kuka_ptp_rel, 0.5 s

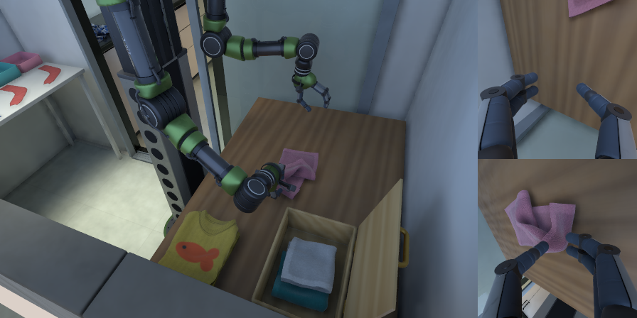R joints 11 -1 69 73 -93 66, 412 -98 58, 2 58 -82, -3 -82 -58, 26, tips 0 -22 146, 12 21 147, -12 21 146. L joints 11 -16 111 -1 -104 -12, 413 273 138, 53 0 -85, -85 0 -53, 59, tips 0 39 146, 12 -38 147, -12 -37 147. Torso joints 795. Base. Camera 659 -713 813, -39 61 -69, 87 48 -7

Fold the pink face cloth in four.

R: PTP_REL {A1 -3.55, A2 -1.43, A3 10.25, A4 -5.72, A5 -3.52, A6 3.03}
R: GRIP(26.3)
L: GRIP(59.8)
